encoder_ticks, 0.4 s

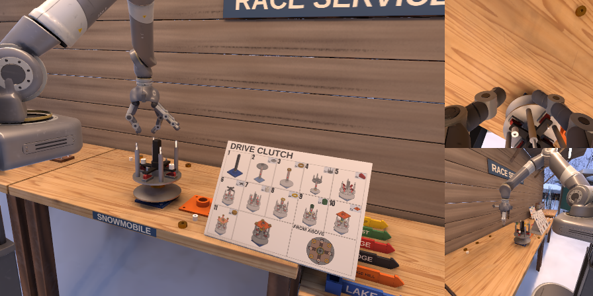R joints 29 39 51 111 -55 52 80, 575 114 236, 7 5 -100, 64 -76 1, 37, tips 0 -31 176, 30 123 158, 0 29 179, -30 125 157. Torso joints 874. Base. Camera -292 -740 496, 84 48 -27, 50 -86 5
2379,2496,2631,3309,1420,2644,2962,37,0,-31,176,30,123,158,0,29,179,-30,125,157,874,0,0,2048

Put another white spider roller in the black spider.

2185,2608,2544,3180,1368,2609,3134,37,0,-32,176,30,126,156,0,29,179,-30,124,158,874,0,0,2048
